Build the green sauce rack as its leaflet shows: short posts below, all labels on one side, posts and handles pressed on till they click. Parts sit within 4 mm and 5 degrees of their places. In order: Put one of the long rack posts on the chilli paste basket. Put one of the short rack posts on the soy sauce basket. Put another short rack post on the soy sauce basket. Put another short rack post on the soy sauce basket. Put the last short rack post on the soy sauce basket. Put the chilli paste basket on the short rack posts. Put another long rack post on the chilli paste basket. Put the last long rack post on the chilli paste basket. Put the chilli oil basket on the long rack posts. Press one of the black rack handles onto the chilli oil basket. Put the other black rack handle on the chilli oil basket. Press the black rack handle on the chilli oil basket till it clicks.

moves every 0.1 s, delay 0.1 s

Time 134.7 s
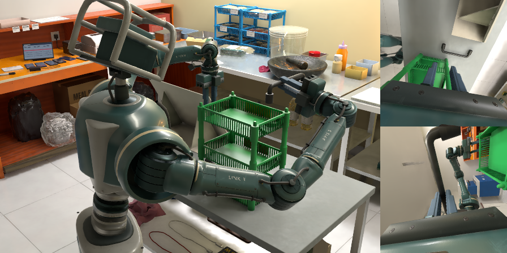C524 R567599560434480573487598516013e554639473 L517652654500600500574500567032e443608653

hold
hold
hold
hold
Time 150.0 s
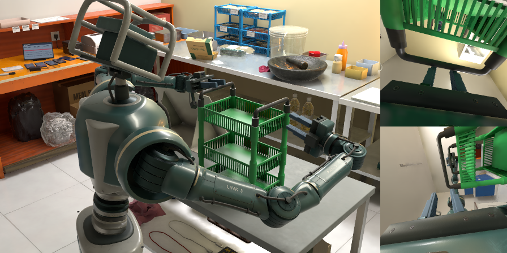C524 R574628553434480573487598515032e550649470 L525622627566479428574500568032e416621652

hold
L495499505501500501500
L490495511
L485489517
L481485520
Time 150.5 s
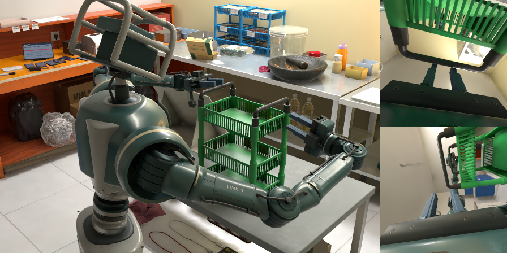C524 R574628553434480573487598515032e550649470 L523620630566480428574501568032e413622651

L478484523
L477487525
L480493522
L485497517
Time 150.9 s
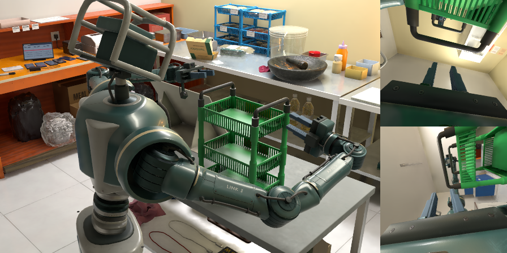C524 R574628553434480573487598515032e550649470 L513614640567480428573501568032e408623649

L492500509
hold
L500500500500500499500
hold
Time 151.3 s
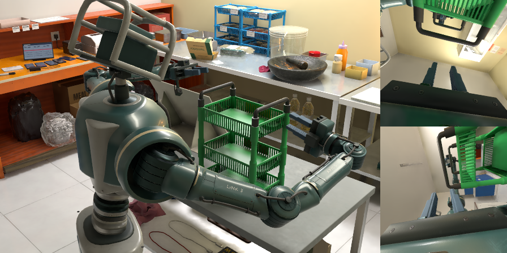C524 R574628553434480573487598515032e550649470 L510614644566480428574500568032e407624649

hold
hold
hold
hold
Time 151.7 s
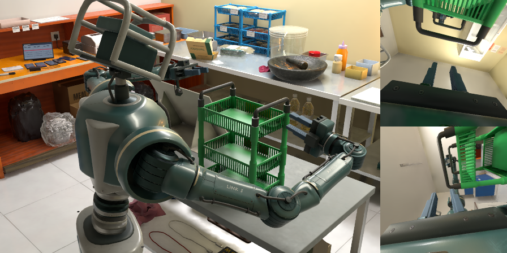C524 R574628553434480573487598515032e550649470 L510614644566480428574500568032e407624649

hold
hold
hold
hold
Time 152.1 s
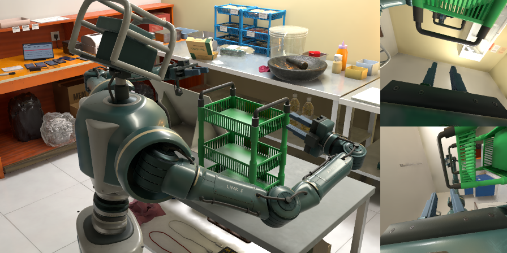C524 R574628553434480573487598515032e550649470 L510614644566480428574500568032e407624649

done
